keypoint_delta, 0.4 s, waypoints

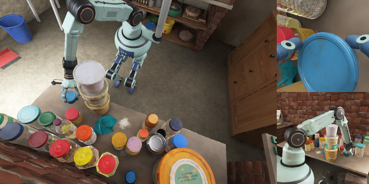R -383 862 411, -7 74 -67, 8 67 74, 76, tips 0 -43 146, 41 21 146, -43 22 146. Base. Camera 977, 11 86 50, 99 -13 0

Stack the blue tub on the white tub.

R508356506531508510513489489t500503500i488497499m513497499
